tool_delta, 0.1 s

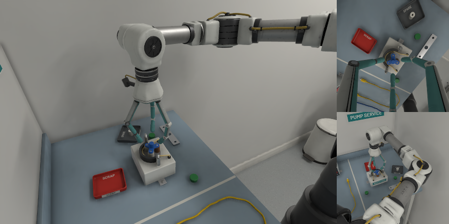R -56 413 473, 0 100 0, 89 0 45, 57, tips 0 -35 200, 30 18 199, -30 17 199. Base. Camera 550, 0 56 83, 100 0 0

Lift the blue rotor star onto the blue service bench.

R501500514500500500484t500510500i491495500m509495500 B500500500
